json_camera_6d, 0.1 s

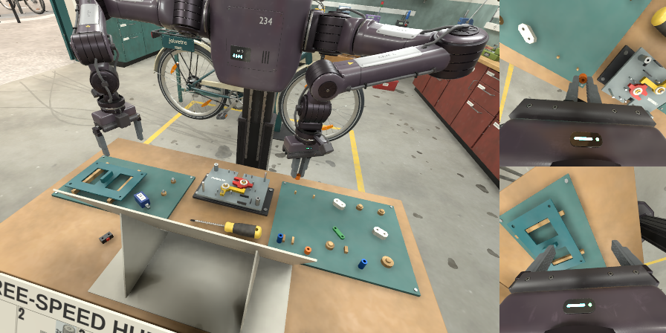R -408 -74 780, -8 78 62, 55 -48 68, 110. L 146 19 731, -8 79 61, -97 9 -24, 14. Base. Camera 548, 8 -79 -61
{"right": {"position": [-0.408, -0.074, 0.780], "rotation": [-0.829, -0.393, 0.397, 0.553, -0.481, 0.680], "gripper": 0.110}, "left": {"position": [0.146, 0.019, 0.731], "rotation": [0.240, 0.609, -0.756, -0.968, 0.090, -0.235], "gripper": 0.014}, "base": [0.000, 0.000, 0.000]}

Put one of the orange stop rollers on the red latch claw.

{"right": {"position": [-0.407, -0.075, 0.780], "rotation": [-0.829, -0.393, 0.397, 0.553, -0.481, 0.680], "gripper": 0.110}, "left": {"position": [0.107, 0.013, 0.733], "rotation": [-0.067, 0.606, -0.792, -0.994, -0.105, 0.004], "gripper": 0.010}, "base": [0.000, 0.000, 0.000]}
